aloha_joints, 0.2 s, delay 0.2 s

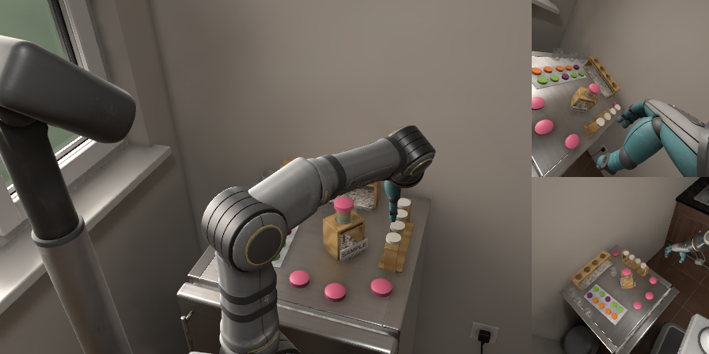R joints 43 -7 1 106 30 56 -54, 399 -200 306, 0 0 -100, 100 0 0, 57, tips 13 4 105, 18 74 105, 3 74 105. Torso joints 574. Base. Camera -403 -160 906, 81 21 -55, 20 -98 -8
[0.748, -0.114, 0.011, 1.842, 0.515, 0.971, -0.936, 0.71, 0.013, 0.004, 0.105, 0.018, 0.074, 0.105, 0.003, 0.074, 0.105, 0.574, 0.000, 0.000, 0.000]

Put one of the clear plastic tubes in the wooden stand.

[0.749, -0.115, 0.010, 1.842, 0.515, 0.971, -0.936, 0.70, 0.013, 0.004, 0.105, 0.018, 0.075, 0.105, 0.003, 0.074, 0.105, 0.574, 0.051, 0.103, -0.110]
